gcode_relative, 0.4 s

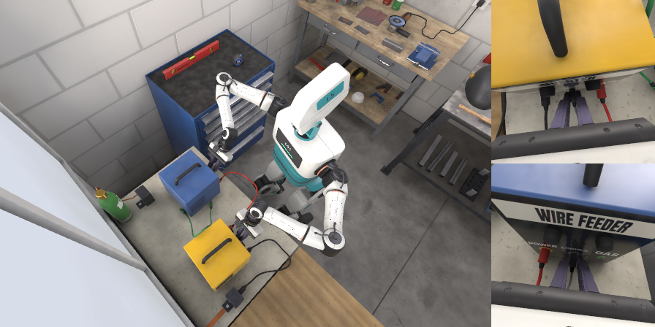R 504 -153 50, 57 16 -81, 27 -96 0, 20. L 531 226 58, 37 7 -93, 19 -98 0, 14. Base. Camera 695 472 1314, -27 -41 -87, -87 49 4

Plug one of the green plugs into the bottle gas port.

T1 G91 G1 X-15.2 Y-2.6 Z21.8 A0.1 B0.2 C-0.8 S26.1
T2 G91 G1 X-17.7 Y1.8 Z32.9 A0.0 B0.0 C0.0 S26.1
